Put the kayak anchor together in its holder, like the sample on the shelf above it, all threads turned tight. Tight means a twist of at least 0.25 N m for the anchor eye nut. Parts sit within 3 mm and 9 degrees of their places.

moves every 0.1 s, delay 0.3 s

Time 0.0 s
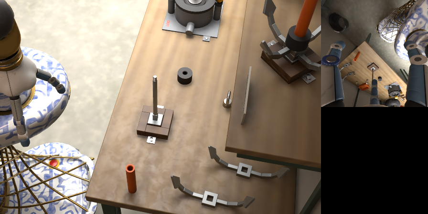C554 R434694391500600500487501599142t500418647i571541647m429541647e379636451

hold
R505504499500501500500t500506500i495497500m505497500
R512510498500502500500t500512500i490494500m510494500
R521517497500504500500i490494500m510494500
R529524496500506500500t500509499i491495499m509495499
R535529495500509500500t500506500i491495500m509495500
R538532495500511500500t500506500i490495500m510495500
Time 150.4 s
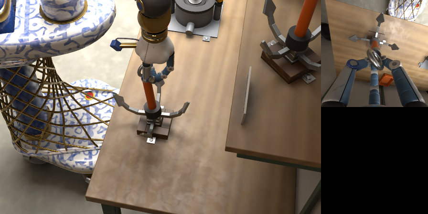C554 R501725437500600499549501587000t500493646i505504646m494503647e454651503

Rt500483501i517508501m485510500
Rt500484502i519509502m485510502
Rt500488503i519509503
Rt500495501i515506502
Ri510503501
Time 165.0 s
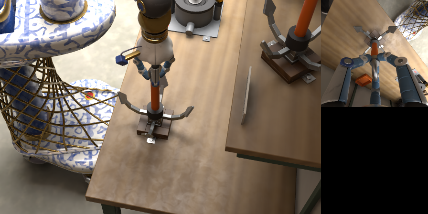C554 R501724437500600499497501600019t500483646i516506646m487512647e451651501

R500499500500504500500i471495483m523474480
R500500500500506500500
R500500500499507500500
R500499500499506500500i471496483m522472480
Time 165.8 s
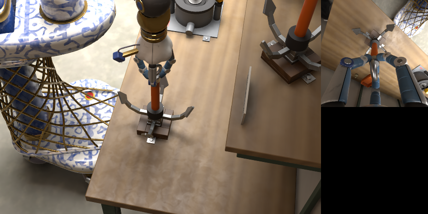C554 R501724437500600499509501600019t500483646i516505645m486513647e452651502

R501499500500503500500i469499483
R501499501500503500500i482486486m524501488
R500500501500503500500t500508496i495486494m523502490
R500500501500503500500i501488499
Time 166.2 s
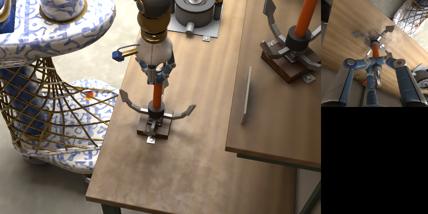C554 R500725437500600499513501599001t500497640i500509639m489491639e452651502

R500500500500503500500t500507497i500489499m523502489
R501500500500503500500t500509496i498488498m526500487
R501500500500503500500t500511495i496487496m528499485
R500500501500505500500t500510496i498488498m526499488
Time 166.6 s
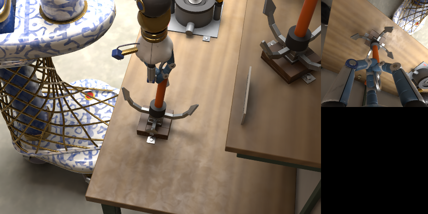C554 R500724437500600499518501598001t500499640i491506634m489491641e452651502

R500500500500507500500t500506499i503490502m521503493
R500500500500508500500t500500502i510494507m513507499
R501500500500508500500t500498502i514496507m509509500
R501500501500508500500i513496506
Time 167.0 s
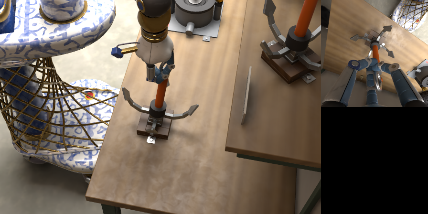C554 R500724437500600499524501597001t500500642i490506636m489491643e452651502

R500500501500508500500
R500500500500508500500m510509499
R500500500500508500500
R501500500500508500500i511497505
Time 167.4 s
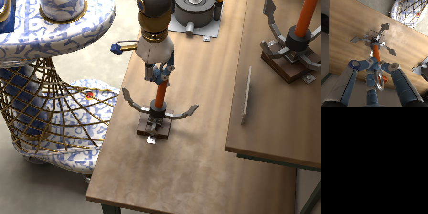C554 R501724437500600499536501593001t500498644i492506639m489492645e453651503

R501500500500508500500t500499500
R500500500500508500500
R500500500500508500500
R500500501500508500500t500498501
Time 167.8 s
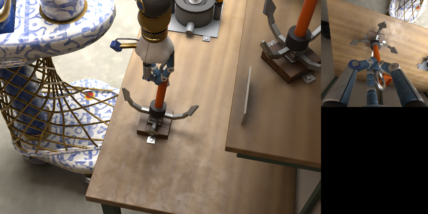C554 R501724437500600499548501588001t500498644i492506639m489492645e453651503

R500500501500508500500
R501500500500508500500
R501500500500508500500i511498505m509509499
R500500500500508500500
